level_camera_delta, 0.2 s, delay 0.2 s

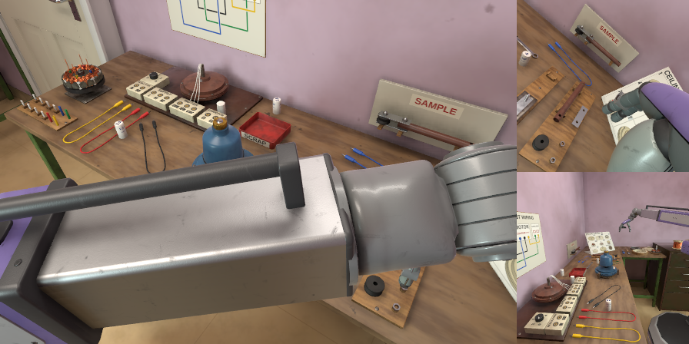R 205 385 257, 0 100 0, 56 0 83, 93, tips 15 -10 122, 24 103 119, 6 105 123, -9 33 84, -20 35 77. Camera 696, -1 70 71, 100 1 0

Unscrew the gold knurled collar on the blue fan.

R484504524500505500493t500508500i500493502m500492500r500498494l502498493
